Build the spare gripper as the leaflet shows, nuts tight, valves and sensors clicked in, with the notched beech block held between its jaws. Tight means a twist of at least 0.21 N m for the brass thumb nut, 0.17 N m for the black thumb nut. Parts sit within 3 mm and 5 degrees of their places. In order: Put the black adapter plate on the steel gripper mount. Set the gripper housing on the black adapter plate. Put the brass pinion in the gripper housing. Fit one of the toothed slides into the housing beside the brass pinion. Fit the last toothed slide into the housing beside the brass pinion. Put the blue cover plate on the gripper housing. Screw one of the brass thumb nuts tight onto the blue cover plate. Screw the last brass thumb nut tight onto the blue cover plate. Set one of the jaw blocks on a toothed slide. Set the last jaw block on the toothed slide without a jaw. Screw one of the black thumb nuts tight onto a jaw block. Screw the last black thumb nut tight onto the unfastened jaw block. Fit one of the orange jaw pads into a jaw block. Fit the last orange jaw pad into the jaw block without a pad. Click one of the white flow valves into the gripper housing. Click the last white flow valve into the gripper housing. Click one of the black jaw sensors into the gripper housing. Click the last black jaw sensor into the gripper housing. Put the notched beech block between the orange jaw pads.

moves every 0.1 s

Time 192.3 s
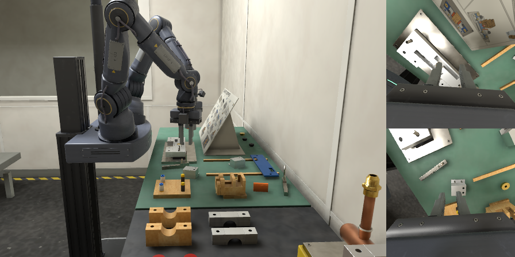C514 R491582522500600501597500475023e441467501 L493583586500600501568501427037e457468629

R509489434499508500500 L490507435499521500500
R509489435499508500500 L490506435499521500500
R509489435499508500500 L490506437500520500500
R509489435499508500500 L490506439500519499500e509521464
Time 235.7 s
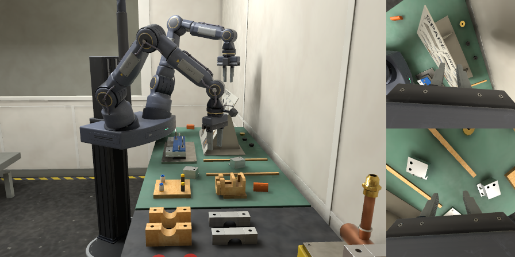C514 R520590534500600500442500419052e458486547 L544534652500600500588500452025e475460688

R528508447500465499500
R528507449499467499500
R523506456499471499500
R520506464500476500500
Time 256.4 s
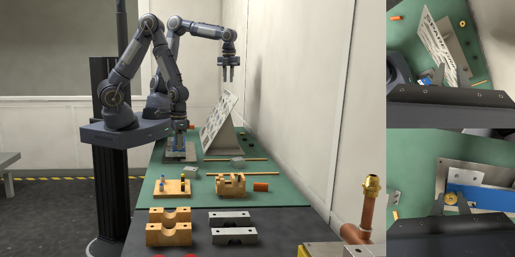C514 R482598562499600500485500599026e453471588 L543534652500600500588500452025e475461687

R501499503500557499500
R501499502500552500500
R501499502500533500500e506509522
R501499502500514499500
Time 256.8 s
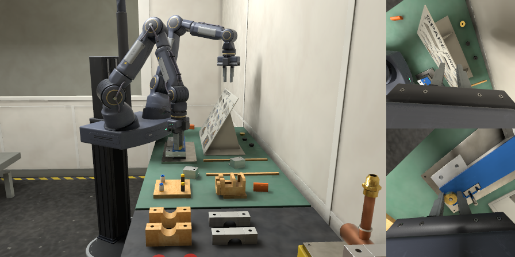C514 R482598562499600500548500588026e456474597 L544535652500600500588500452025e475460687

hold
R501499501
R499499500500500500500
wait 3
R499499500500500500515
R499499500500500500507
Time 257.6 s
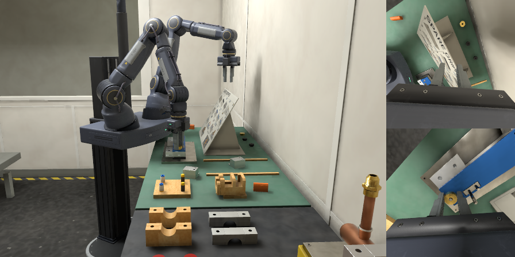C514 R482598562499600500554500584026e456474598 L544535652500600500588500452025e475461687

hold
hold
R499500500500498500500
R500500501500481500500
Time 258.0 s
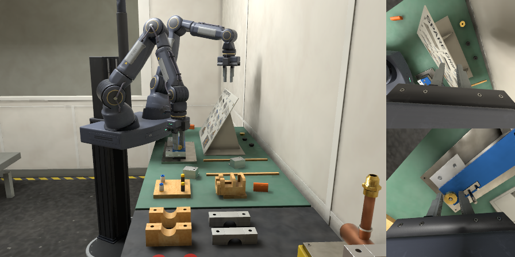C514 R482598562499600500553500585034e456474598 L544535652500600500588500452025e475461687

R501500501500460500500
R500499501500446500500
R499499500501442499500
R499499500501442499500
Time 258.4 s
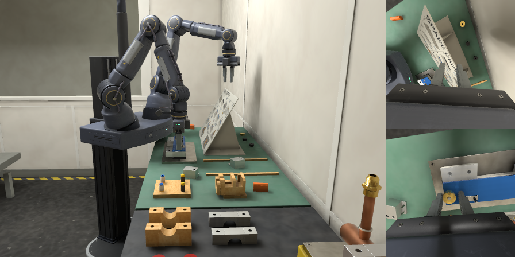C514 R482598563500600500490500599033e454471590 L544535652500600500588500452025e475461687

R499499499500443500500
R499499500500444500500
R499500500500445500500
R499500500501443500500
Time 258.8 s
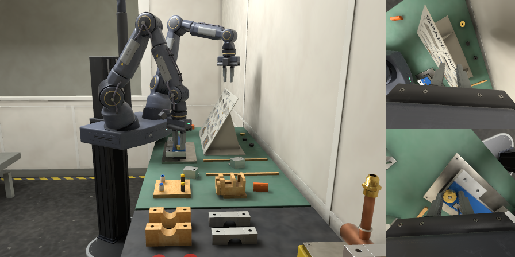C514 R482598562500600500421500561033e451470580 L544535652500600500588500452025e475461687

R499500500500444500500
R499499500500443500500
R499499500500443500500
R499499500501444500500
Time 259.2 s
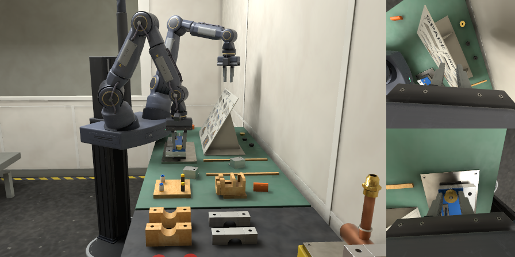C514 R482598562500600500401500485033e448469571 L544535652500600500588500452025e475461687

R499500500501444500500
R499500500500444500500
R499499500500444500500
R499499500500443500500
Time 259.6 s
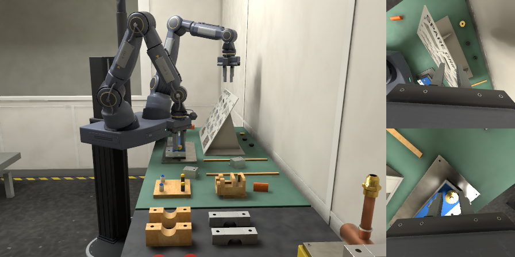C514 R482598562500600500434500425033e446470562 L544535652500600500588500452025e475461687

R499499500501443500500
R498500500500443500500
R499500500500444499500
R499500501500444500500
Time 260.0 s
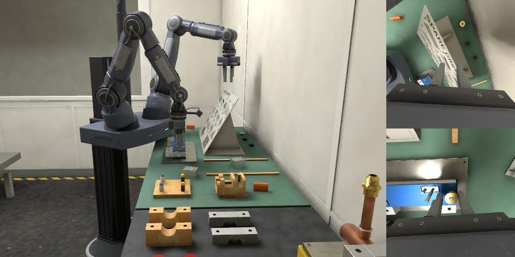C514 R482598562500600500518500402033e443472554 L544535652500600500588500452025e475461687

R499499500500443500500
R499499500500443500500
R499499500500444500500
R499500501501444500500
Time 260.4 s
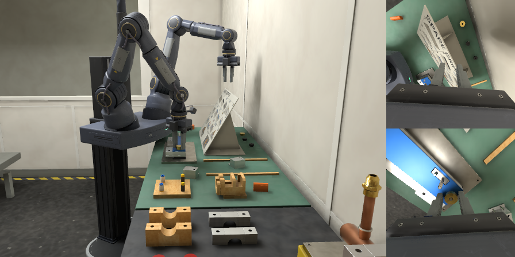C514 R482598562500600500584500446033e441474547 L544534652500600500588500452025e475461687

R499500500501445500500
R499500500500462500500
R499499500500482500500
hold
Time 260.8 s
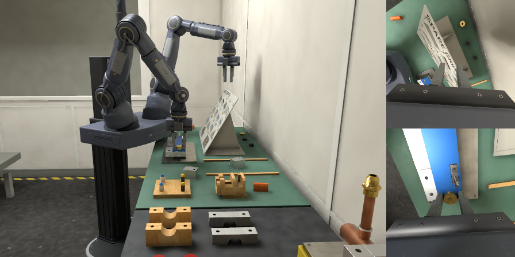C514 R482598562499600500600501497033e440477542 L544534652500600500588500452025e475461687

R499499500500500499467
hold
hold
hold
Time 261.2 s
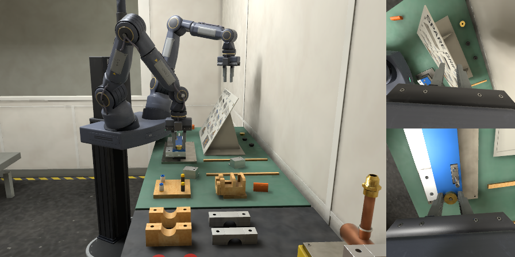C514 R482598562500600500600500497031e439476542 L544534652500600500588500452025e475461687

hold
hold
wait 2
R500500501500523500500
R500500501500545500500
